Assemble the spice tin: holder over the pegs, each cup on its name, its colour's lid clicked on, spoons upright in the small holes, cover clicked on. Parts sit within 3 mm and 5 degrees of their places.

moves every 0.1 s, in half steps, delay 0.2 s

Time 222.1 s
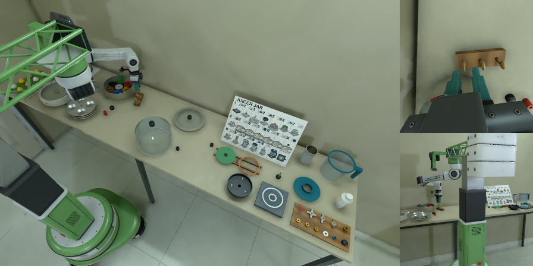C552 R401768558499600500500500400023e325692531

hold
hold
hold
hold
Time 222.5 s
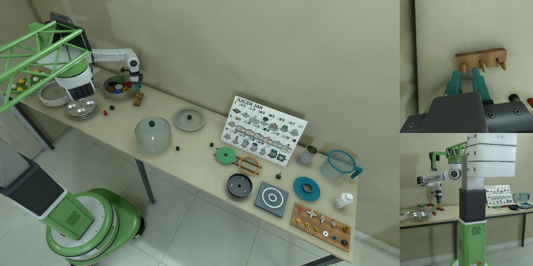C552 R401769558500600500495500400023e326692531

hold
R498500499
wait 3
R503504505500504500500
R506508508498508499500
R505518507498508499500
R502524504
R502526501
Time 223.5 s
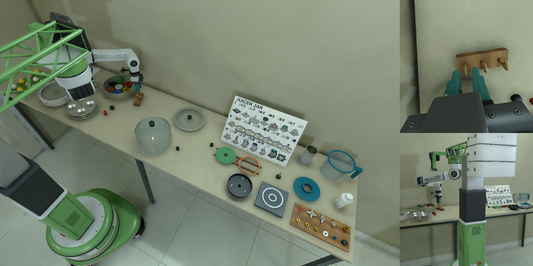C552 R402770559500600500492500400023e326693531

R500520500
R501512498
hold
hold
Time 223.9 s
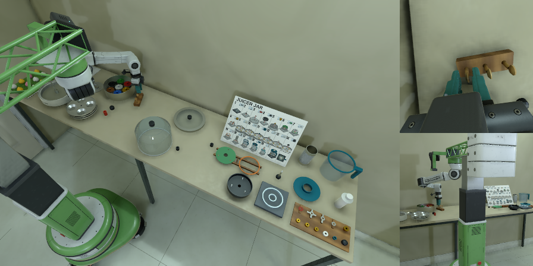C552 R402776559500600499490499400023e327696531

R498498499502500501477
hold
hold
hold
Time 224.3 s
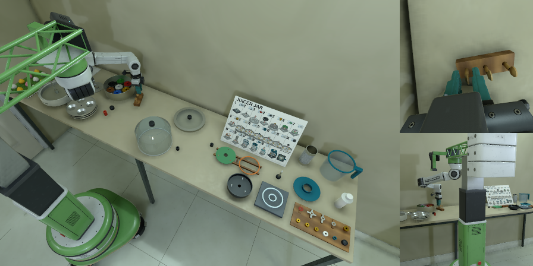C552 R402776559500600500490500400023e327696531

hold
hold
hold
hold
